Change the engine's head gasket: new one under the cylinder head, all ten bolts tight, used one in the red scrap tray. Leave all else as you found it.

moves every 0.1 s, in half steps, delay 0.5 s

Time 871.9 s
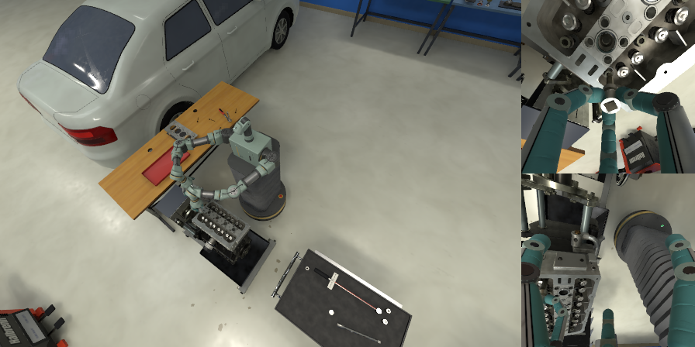C559 R333871442514599505575486564142t500418646i571541647m429541647e316823508 L347883400491598483562492422016t500519645i513494644m487494644e421838415

L506492501495542494500
L506492503495542494500
L506490501495544494500
L506490503495544494500
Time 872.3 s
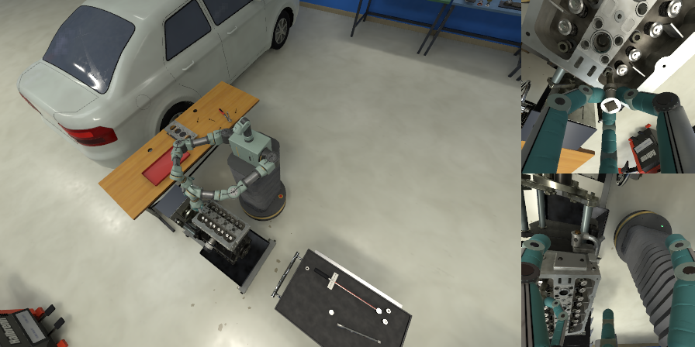C559 R333871442514599505575486564142t500418646i571541647m429541647e316822508 L347882400491598484551490414016t500519645i513494644m487494644e422838414

L506490501495542492500
L508492503495542492500
L506492503495542492500
L506492503497542494500
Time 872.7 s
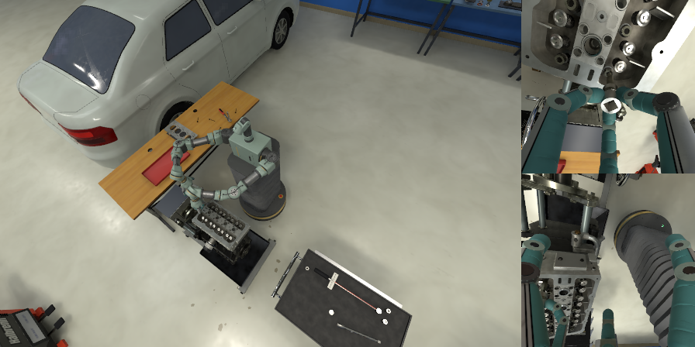C559 R333871442514599505575486564142t500418646i571541647m429541647e316822508 L347881400490598483524486404016t500519645i513494644m487494644e422839414

L506492503497540494500
L506494501498528496500
hold
hold
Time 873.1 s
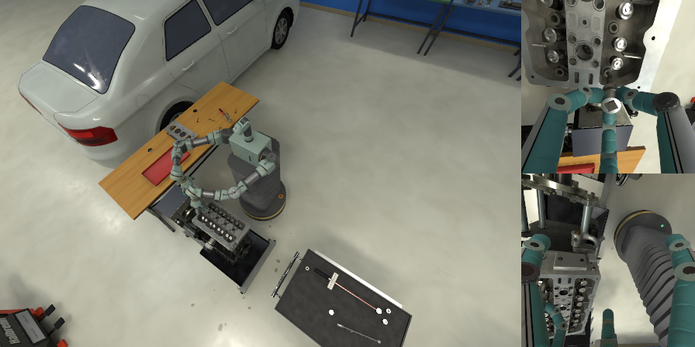C559 R333871442514599505575486564142t500418646i571541647m429541647e316822508 L348881400490598483501483401016t500519645i513494644m487494644e422839414

Li478523480m523525477
hold
hold
L504504502500500500500
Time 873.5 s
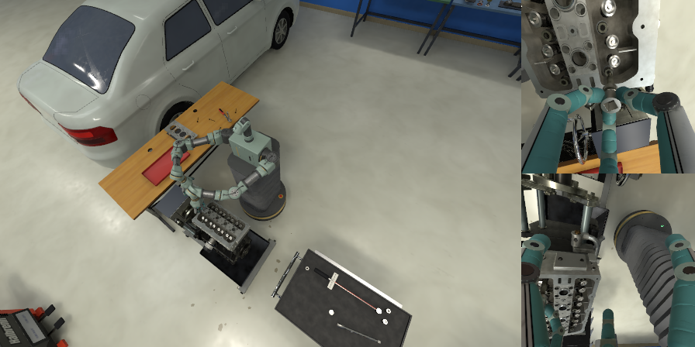C559 R333871442514599505575486564142t500418646i571541647m429541647e316823508 L348880401490598484476482405016t500519645i513494644m487494644e423839413

L504510502502500498500
L504516502
L504512502
L504508502
L504504502
L502502502500494502500
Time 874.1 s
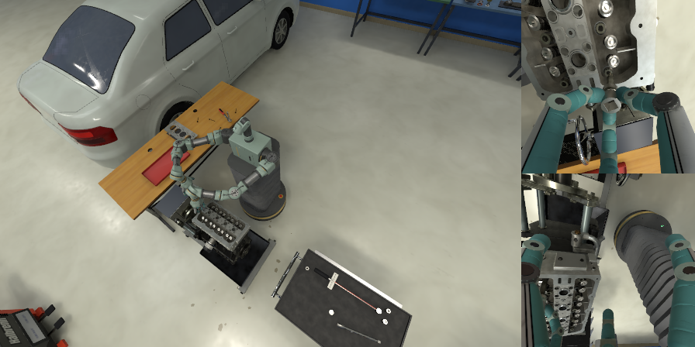C559 R333871442514599505575486564142t500418646i571541647m429541647e316823508 L348880400490598484476482405016t500519645i513494644m487494644e423839413

L502502502500486502500
L502500502502482504500
L504498500502480504500
L506496499502480504500
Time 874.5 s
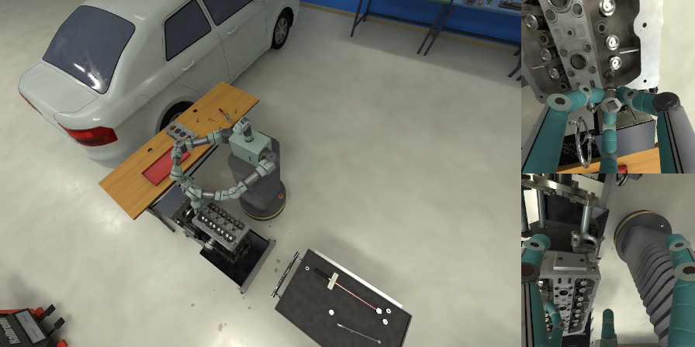C559 R333871442514599505575486564142t500418646i571541647m429541647e316823508 L348883400491598484476483405016t500519645i513494644m487494644e422841414

L508496499502480502500
L508496501502480502500
L506496503500480504500
L505496506500480504500
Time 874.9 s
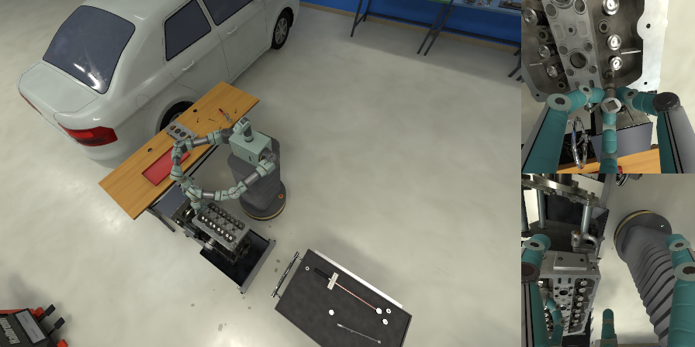C559 R333871442514599505575486564142t500418646i571541647m429541647e316823508 L347884400491598484482483403016t500519645i513494644m487494644e422841415

L503496506500480504500
L500496504502480504500
L500494502502480504500
L500494498502480504500
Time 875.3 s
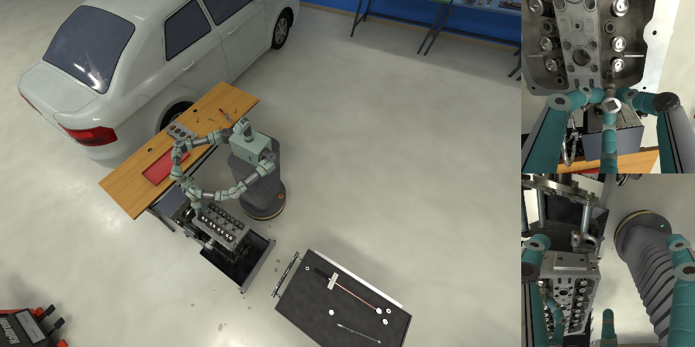C559 R333871442514599505575486564142t500418646i571541647m429541647e316823508 L348884400492599485493484401016t500519645i513494644m487494644e422841414

L504494498502480504500
L506496497502480504500
L510496501502480504500
L510498503502480502500m523525479
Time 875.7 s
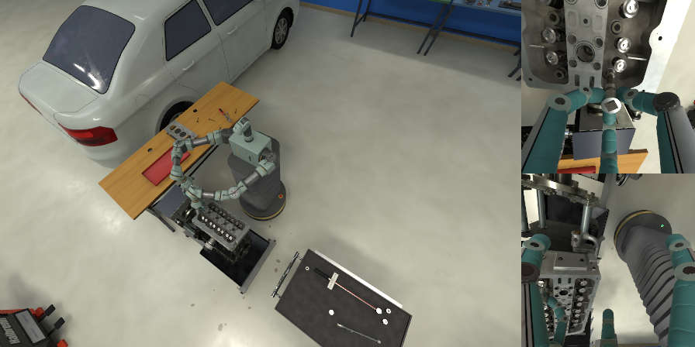C559 R333871442514599505575486564142t500418646i571541647m429541647e316822508 L347884401491598484506485401016t500519645i513494644m487494644e422841415

L509498505500480502500
L505498506500480502500
L501498506500480504500
L498496502502480504500
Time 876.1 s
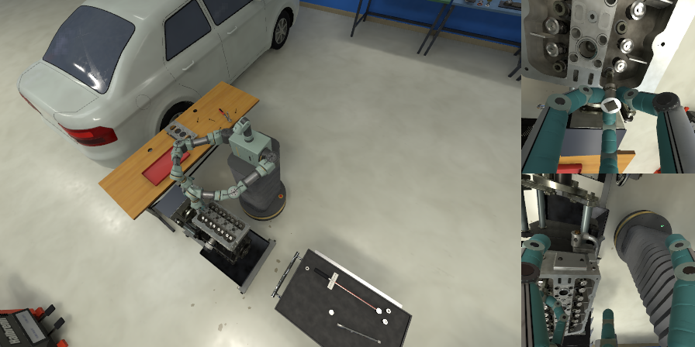C559 R333871442514599505575486564142t500418646i571541647m429541647e316823508 L347884400491598485519487403016t500519645i513494644m487494644e422840415

L498496500502480504500
L502496500502476504500
L506500499502470504500
L506502499503462506500i479523480m523524478
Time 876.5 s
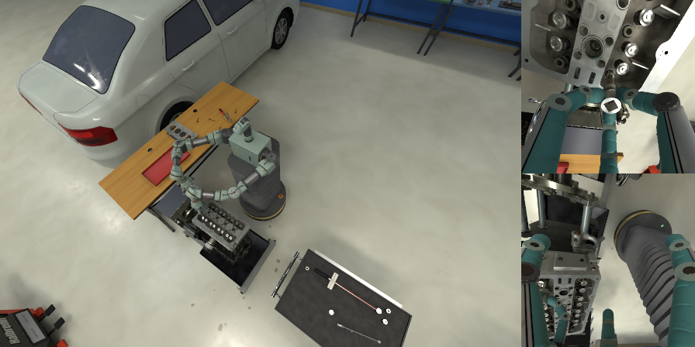C559 R332871442514599505575486564142t500418646i571541647m429541647e316823508 L347884400492598485529488405016t500519645i512494644m487494645e422840414

L504504500505460506500
L504502500503470506500
hold
hold
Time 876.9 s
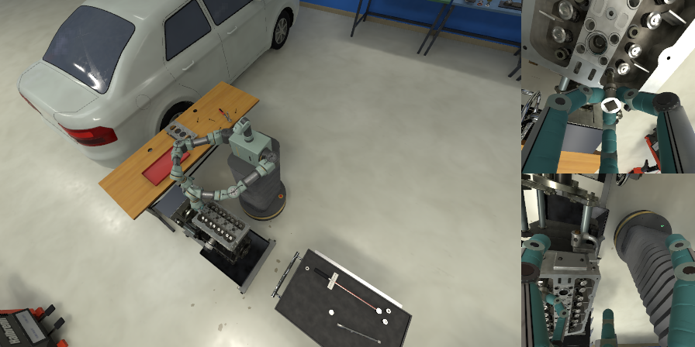C559 R333871442514599505575486564142t500418646i571541647m429541647e316822508 L346884400491598485541490409016t500519645i513494644m487494645e421839415

hold
L504500502t500473484i481516486m521517485
Lt500490495i494507496m506507496
Lt500501500i501500500m499500500
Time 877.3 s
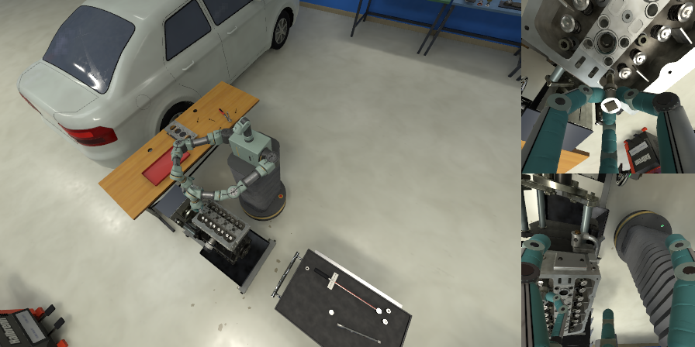C559 R333871442514599505575486564142t500418646i571541647m429541647e316823508 L346885400492599485560493420016t500519645i513494644m487494645e421839415

Lt500502500i502499500m498499500
Lt500502500i503499500m497499500
Lt500503500i503499500m497499500
Lt500509501i511493501m489494501
Lm491493501
R504496502 Lt500504501i508494501m493494501
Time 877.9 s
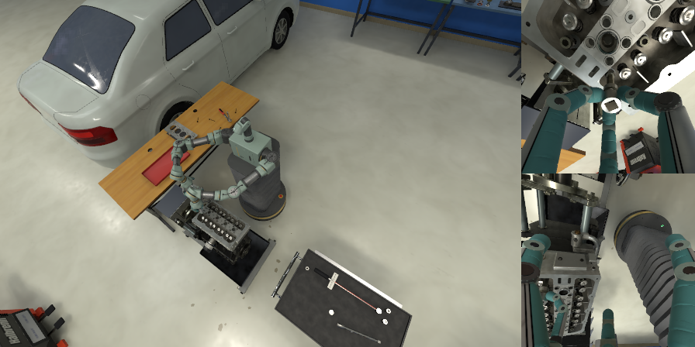C559 R333871442514599505575486564142t500418646i571541647m429541647e316823508 L346885400491598485562493421020t500522645i514493645m485493645e421840415

Lm497497501
L506492501
L509468505i501499501
R508498495 L515444507500502500500
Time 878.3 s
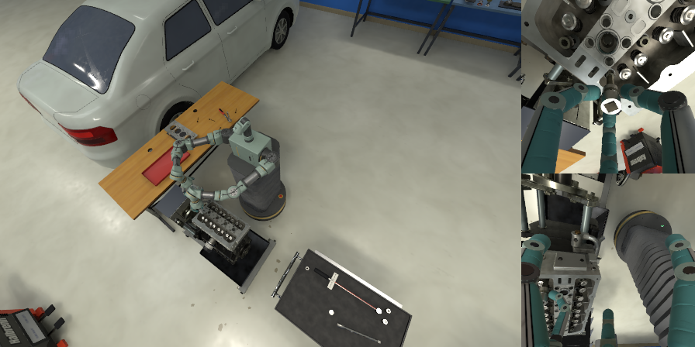C559 R333871442514599505575486564142t500418646i571541647m429541647e316823508 L346886400491598485562493421034t500528646i520490645m479490646e421840415

R531508473 L534442494500514498500
R557520446 L558462474498528496500
R578530423 L576482458497538494500
R584530415 L581488451497542494500
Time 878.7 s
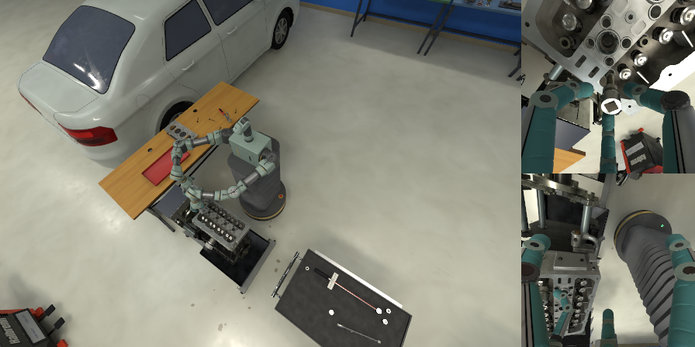C559 R333871442514599505575486564142t500418646i571541647m429541647e316822508 L347885400491598485562493421043t500530647i526486646m474485647e421840415

R584530417 L579488451497544494500
R580530423 L578486456495544492500
R566526441 L578486456495542492500
R548522457 L578486458495542492500
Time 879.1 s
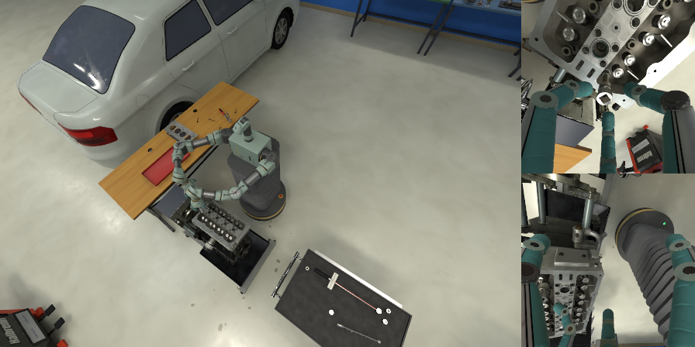C559 R338873437514599505575486564142t500418646i571541647m429541647e317823504 L352877398491598485553492416044t500530647i526485647m474485647e425836411

R521510468 L580488455497542494500
R505500471 L578488454497544494500
R515496472 L578488454497542494500e561520471
R541496472 L578488454495542492500
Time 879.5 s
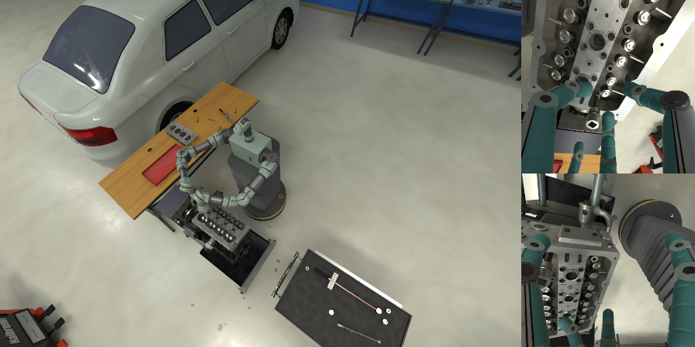C559 R352879422514599506575486564142t500418646i571541647m429541647e324826488 L365876389491598485529488405044t500530647i526485647m474485647e437839400

R559498470 L578488456495542492500e562508475
R561496471 L574486456495540494500e560494476
R566498479t500504502 L553490470498528496500e543494483
R563500491t500511505 Le517500494
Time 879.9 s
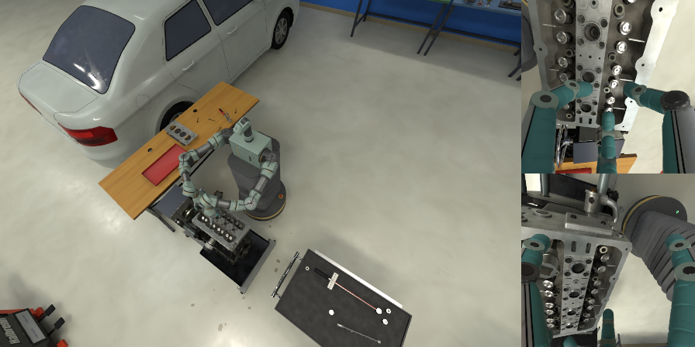C559 R355881415514599506575486564142t500418646i571541647m429541647e329828481 L379874381490598485504485401044t500530647i526485647m474485647e449840393

R527500509t500513506
R478496522t500505502 L500494504
R445496532t500499500
R437498535t500498499
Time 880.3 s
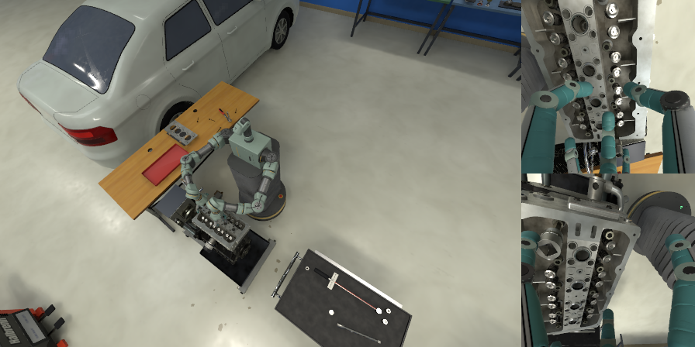C559 R363881410513599505576486563142t500408642i571541647m429541647e334828475 L391873373490598485479483404044t500530647i526485647m474485647e461841388

R433496529t500495498
R431496517t500488496
R464498498t500480493
R512500479t500479492
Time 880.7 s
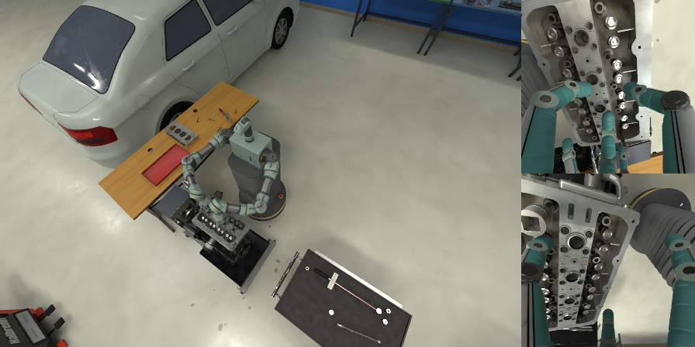C559 R366881411514599505575486565142t500423649i571541647m429541647e334828475 L394872372490598485476483404044t500530647i526485647m474485647e464840387

R553500470t500496498
R565496471t500503501
R566496481
R562498494t500509504
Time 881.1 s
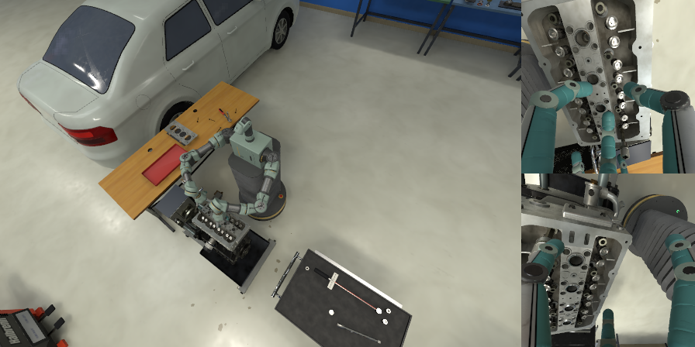C559 R356881415514599505575486565142t500419647i571541647m429541647e330828480 L393872372490598485475483405044t500530647i526485647m474485647e464840387

R519500510t500509504
R474496523t500503502
R445496532t500499500
R441496534
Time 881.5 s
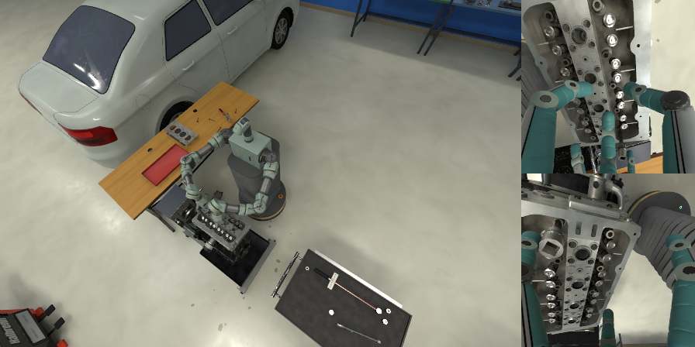C559 R365881409514599505575486564142t500412644i571541647m429541647e335828473 L393872372491598485476483404044t500530647i526485647m474485647e464840387

R435496529
R430496519t500491497
R460498500t500483494
R508500481t500480493
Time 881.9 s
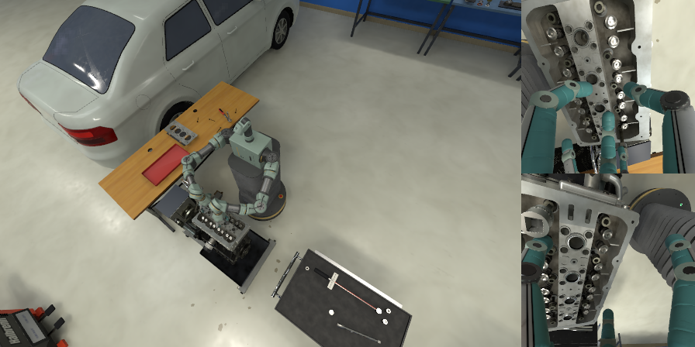C559 R367881411514599505575486564142t500420648i571541647m429541647e335828473 L393872372490598485476483404044t500530647i526485647m474485647e464840387

R553502470t500496498
R565498469t500502501
R568496479t500505502
R564498493t500510505
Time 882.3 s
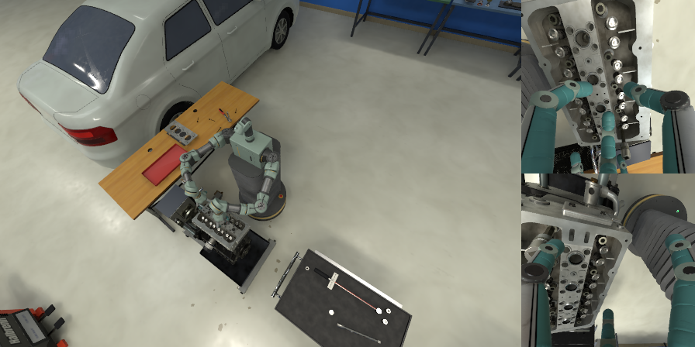C559 R358880415513599505575486565142t500425649i571541647m429541647e330828479 L394872372490598485476483404044t500530647i526485647m474485647e464840387

R523498512t500512505
R476496525t500505502
R445496532t500500499
R439498535t500498499
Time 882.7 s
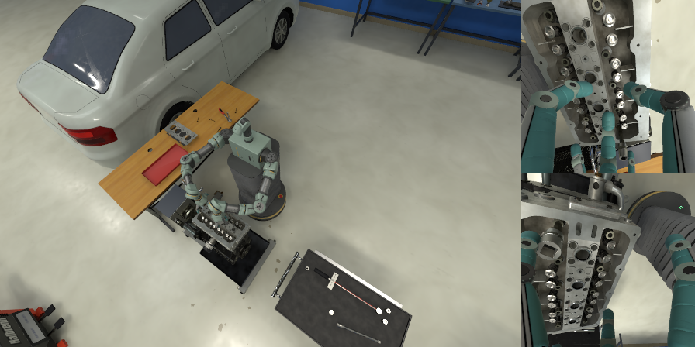C559 R363881410513599505576486564142t500409643i571541647m429541647e334828475 L392872372491598485476483404044t500530647i526485647m474485647e464840387

R434498527t500493498
R427496518t500486496
R440498506t500479494
Rt500479492
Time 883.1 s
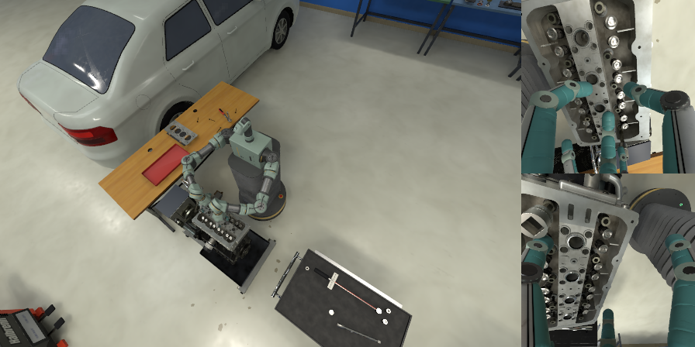C559 R367881411514599505575486564142t500421648i571541647m429541647e335828474 L394872372490598485476483404044t500530647i526485647m474485647e464840387

Rt500497499
Rt500504501
hold
hold
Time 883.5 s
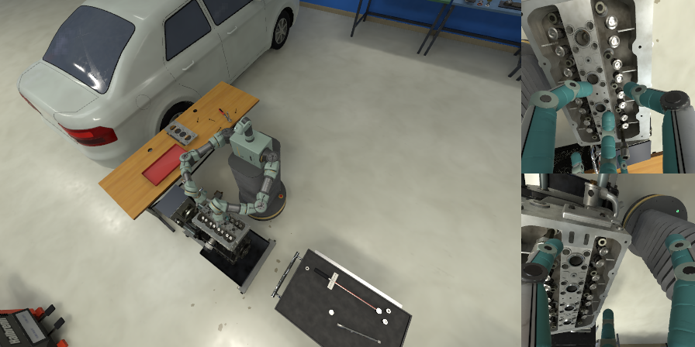C559 R356880415514599505575486565142t500418647i571541647m429541647e330828480 L393872372490598485476483405044t500530647i526485647m474485647e464840387

hold
R498498502 L498498502
R498498502 L496498502
hold
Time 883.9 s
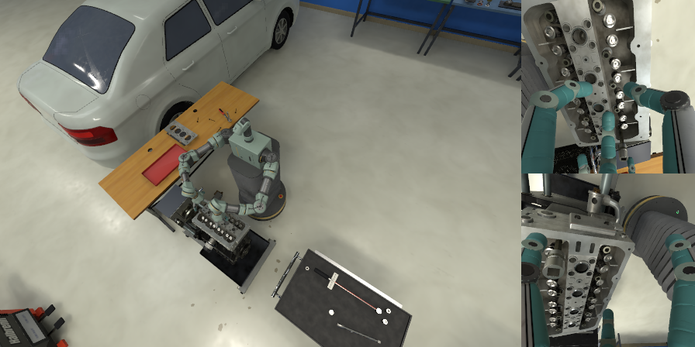C559 R355880415514599505575486564142t500417646i571541647m429541647e329828480 L393872372490598485476483404044t500530647i526485647m474485647e464840387

hold
L502496504
hold
hold
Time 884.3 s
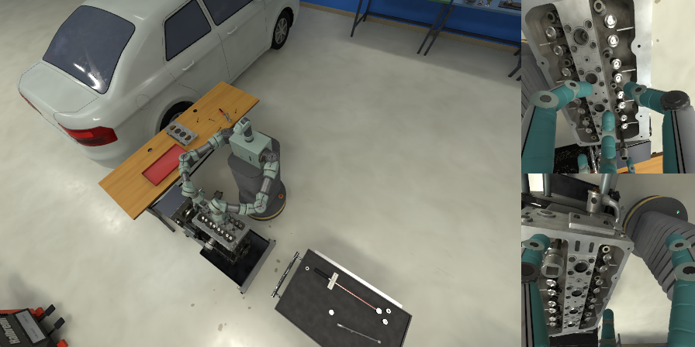C559 R355880415514599505575486564142t500418646i571541647m429541647e330828480 L393872372490598485476483404044t500530647i526485647m474485647e464840387

R525500493
R548502483
R564502473
R561500471
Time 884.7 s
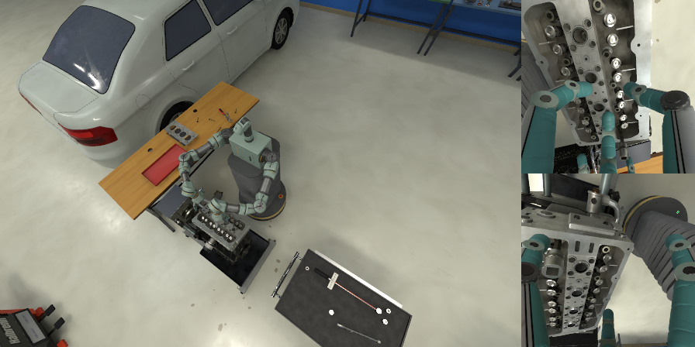C559 R355880415514599505575486564142t500418646i571541647m429541647e329828480 L393872372490598485476483404044t500530647i526485647m474485647e463840387

R564498479t500504502
R565500489t500509504
R529498509t500513506
R480496524t500506503
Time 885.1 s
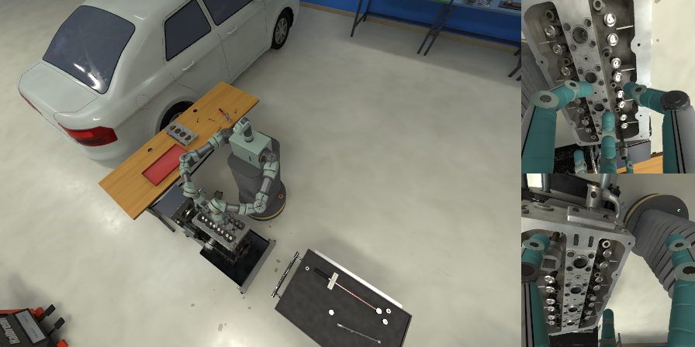C559 R359881413514599505575486564142t500417646i571541647m429541647e331828479 L392872372491598485476483404044t500530647i526485647m474485647e464840387

R447496534t500501500
R439498535t500498499
R434498527t500495498
R435496515t500489496
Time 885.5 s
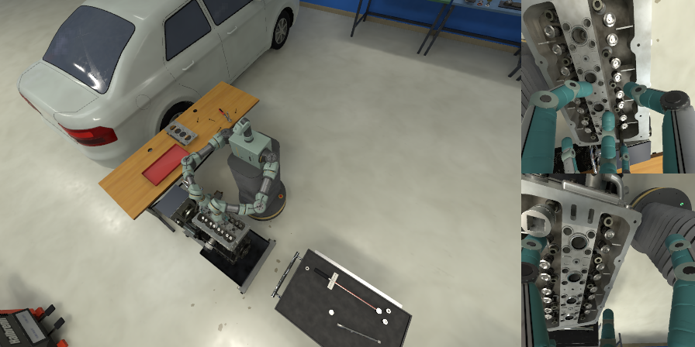C559 R369881409514599505575486564142t500417646i571541647m429541647e336828473 L393872372491598485476483404044t500530647i526485647m474485647e463840387

R469496495t500484494
R522498482t500493497
R555498472t500499500
R563496471t500502501
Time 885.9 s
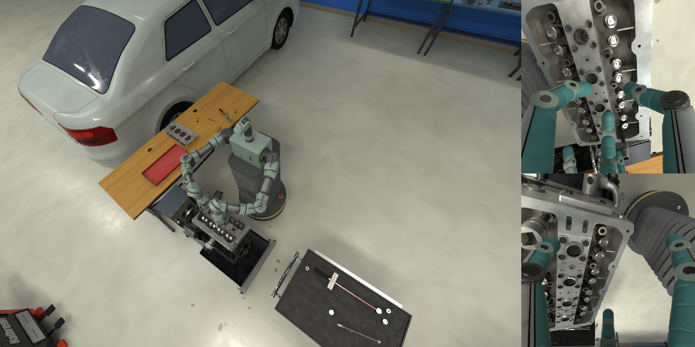C559 R363881414514599505574486566140t500430650i571541647m429541647e332828477 L393872372490598485476483404044t500530647i526485647m474485647e464840387

R566496479t500505502
R563500491t500510505
R527500509t500513506
R478498522
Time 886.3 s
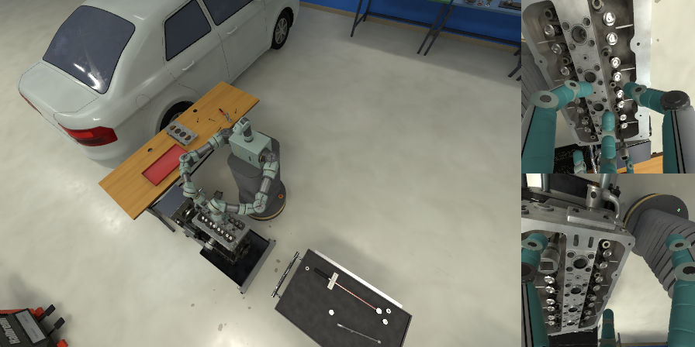C559 R360881413514599506575486564142t500413645i571541647m429541647e332828477 L392872372491598485476483404044t500530647i526485647m474485647e463840387

R445496532t500501500
R439496535t500498499
R435496529t500493497
R433496515t500486495
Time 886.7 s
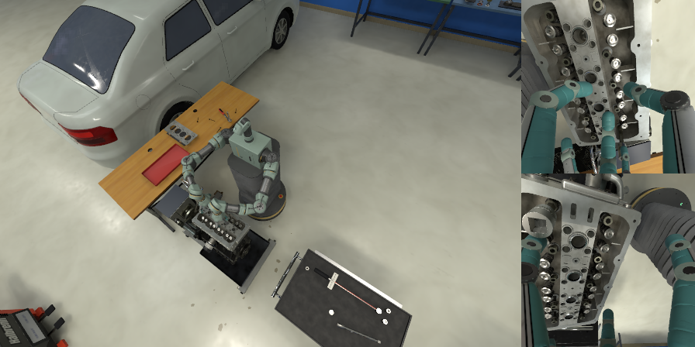C559 R369881409514599505575486564142t500417646i571541647m429541647e336827473 L393872372490598485476483404044t500530647i526485647m474485647e464840387

R467498495t500480493
R518500480
R555498472t500499500
R565494471t500504502
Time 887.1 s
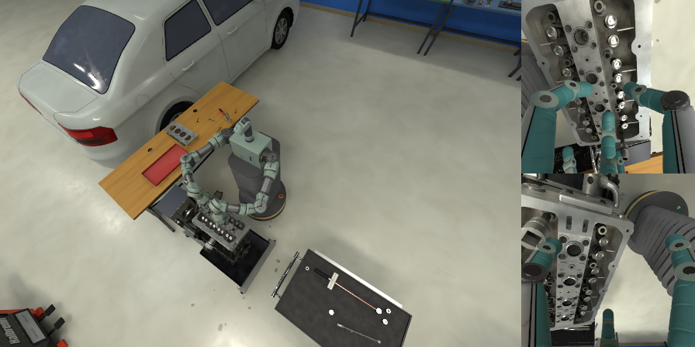C559 R363880414514599505574486566139t500432651i571541647m429541647e332828477 L393872372490598485476483404044t500530647i526485647m474485647e464840387

R566496479
R564500493t500511505
R525500511t500514506
R478496524t500506502
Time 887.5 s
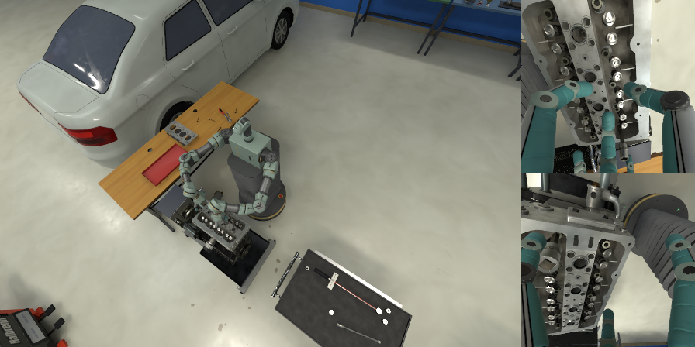C559 R358881413514599506575486564142t500413644i571541647m429541647e331828479 L392873372491598485475483404044t500530647i526485647m474485647e463840387

R447496532t500500499
R439496535t500497499
R436498527
R435496513t500488496
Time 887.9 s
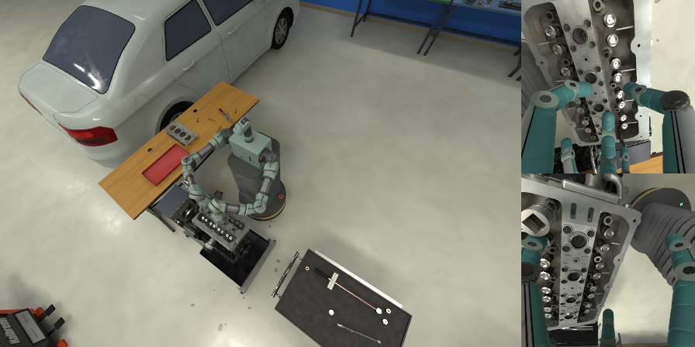C559 R369881410513599505575486564142t500419647i571541647m429541647e336828473 L393872372490598485476483404044t500530647i526485647m474485647e464840387

R471498495t500484495
R520498482t500494498
R556498474t500501500
R563496471
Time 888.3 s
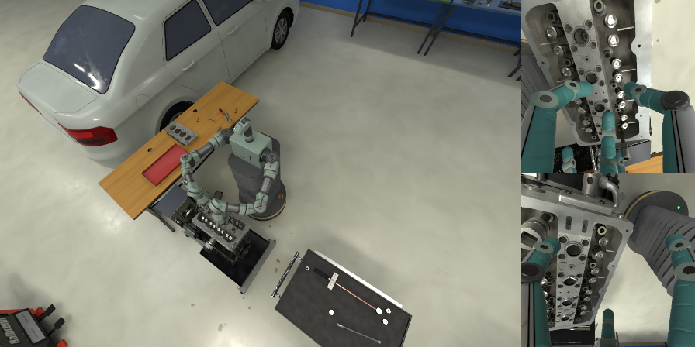C559 R362880415514599505574486565140t500430650i571541647m429541647e331828479 L393872372490598485476483404044t500530647i526485647m474485647e464840387

R566496479
R565498491t500509504
R527500509t500512506
R478498522t500506503
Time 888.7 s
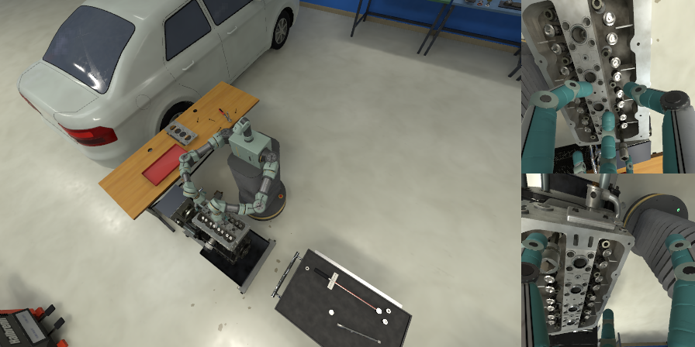C559 R359881413514599506575486564142t500415646i571541647m429541647e331828479 L392872372491598485476483404044t500530647i526485647m474485647e463840387

R445496532t500501500
R439496535t500498499
R434496527
R435496515t500487496
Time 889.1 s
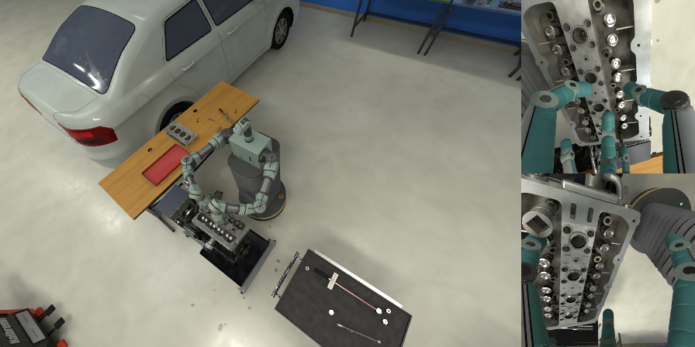C559 R369880410513599505575486564142t500418647i571541647m429541647e336827473 L393872372490598485476483404044t500530647i526485647m474485647e464840387

R469498495t500482494
R520498480
R555498472t500500499
R563496471t500503501
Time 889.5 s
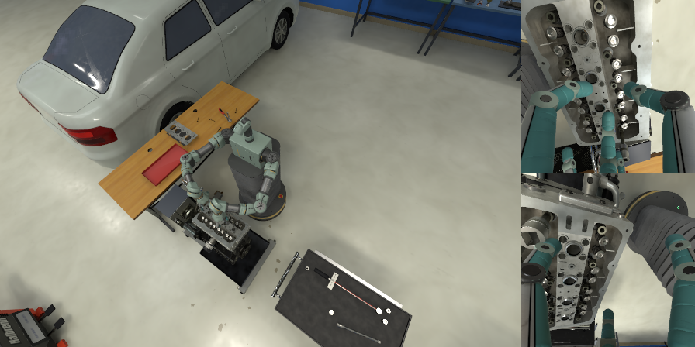C559 R363880414514599506574486566140t500431651i571541647m429541647e332828477 L393872372490598485476483404044t500530647i526485647m474485647e464840387

R566496479t500506503
R564498493t500511505
R527498511t500514506
R478498524
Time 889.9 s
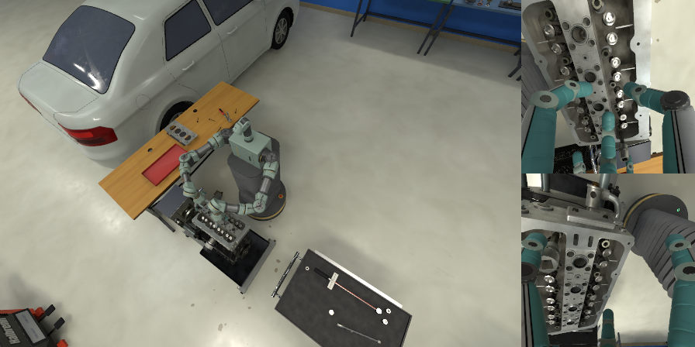C559 R359880413514599506575486564142t500414645i571541647m429541647e331828479 L392872372491598485475483404044t500530647i526485647m474485647e463840387

R447496532t500499500
R439498535
R434498527
R429496515t500486495
